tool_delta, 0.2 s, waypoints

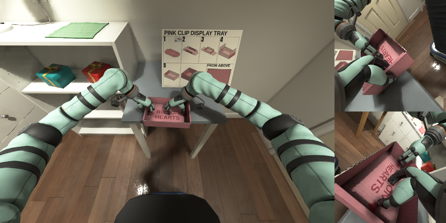R 41 450 338, 7 100 0, -100 7 7, 50, tips 13 7 104, 18 70 105, 4 70 105. L -108 442 334, -11 99 0, -99 -11 2, 3, tips 14 -38 104, 20 -53 104, 4 -54 104. Base. Head 0 39. Camera 1267, 0 79 61, 100 0 0

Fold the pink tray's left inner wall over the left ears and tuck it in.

R500500506502500500505t500500500i500503500m499506501 L500500500500500500502t500501499i500499500m500497500 B500500500
